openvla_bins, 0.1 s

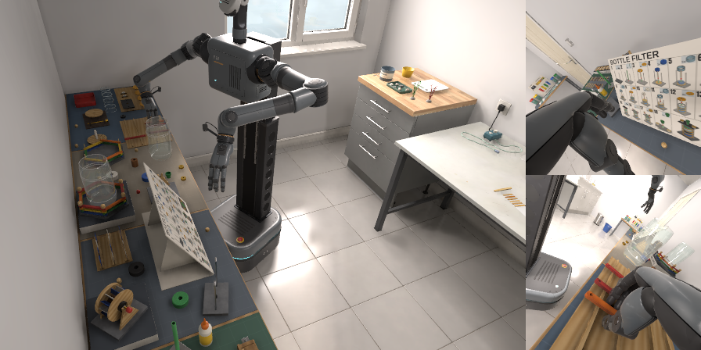R -638 -321 2208, 1 87 50, 42 45 -79, 18, tips 17 29 124, 25 64 125, 6 64 124, -13 40 67. L -170 11 1409, -5 79 61, 16 -59 79, 96, tips 17 13 122, 29 -106 123, 6 -107 125, -18 -107 121. Base. Camera 1143, 6 -79 -61

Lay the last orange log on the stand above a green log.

128 128 128 128 128 128 44 128 130 128 128 127 128 128 127 128 128 128 128 128 128 128 128 128 128 255 128 128 128 128 128 128 128 128 128 128 128 128 128 128 128
